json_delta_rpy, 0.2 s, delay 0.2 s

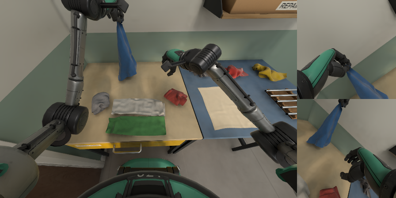R 542 -90 968, 33 11 -94, 89 28 35, 42, tips 14 18 124, 21 75 125, 4 75 125, -13 76 122, -28 77 109. L 682 129 1122, 61 -9 -79, -78 11 -61, 0, tips 15 -47 121, 25 -53 125, 4 -55 125, -13 -49 122, -28 -51 109. Base. Head 0 46. Camera 139 0 1272, 59 0 -81, 0 -100 0

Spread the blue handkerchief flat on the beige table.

{"right": {"position": {"x": 0.5, "y": -0.1, "z": 1.1}}, "left": {"position": {"x": 0.6, "y": 0.1, "z": -0.6}, "rotation": {"roll": 0.0, "pitch": 0.3, "yaw": 0.0}}}
